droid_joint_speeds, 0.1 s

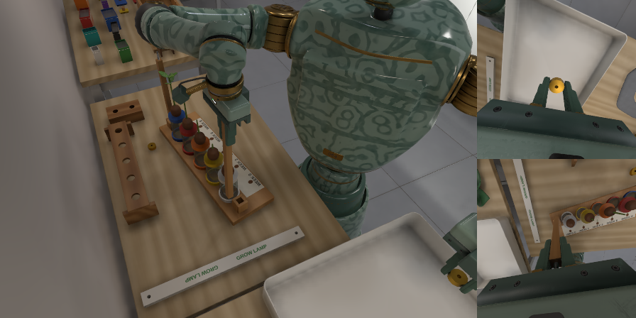R joints 114 45 -81 116 153 -128 -33, 421 -183 323, 0 0 -100, -46 -89 0, 15. L joints 103 63 -80 113 141 -126 67, 450 308 261, 0 0 -100, 46 89 0, 27. Torso joints 279. Base. Camera 824 99 821, -55 -35 -76, -53 85 -1

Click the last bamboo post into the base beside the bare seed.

[-0.19, -0.05, 0.00, 0.21, -0.25, 0.13, 0.01, 1.00, 0.00, 0.00, 0.00, -0.01, 0.00, 0.00, 0.00, 0.83, 0.000, 0.000, 0.000, 0.00]
